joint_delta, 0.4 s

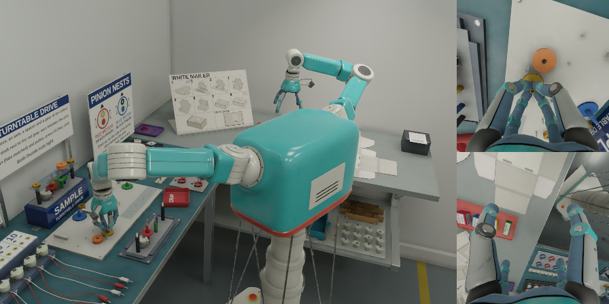R joints 72 97 -43 123 115 -101 -41, 340 -375 243, 1 1 -100, 0 100 1, 126, tips 0 -73 123, 72 0 123, 0 72 123, -72 0 123. L joints 99 100 -123 107 -80 57 104, 367 519 28, 0 0 -100, 7 100 0, 6, tips 0 9 124, 10 0 123, 0 -11 124, -10 0 123. Torso joints 363. Base. Camera -705 1066 925, 62 -64 -46, -70 -71 5

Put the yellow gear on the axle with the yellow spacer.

L504503503501501507500494t500487492i483500489m500519488r518500488 B500500500
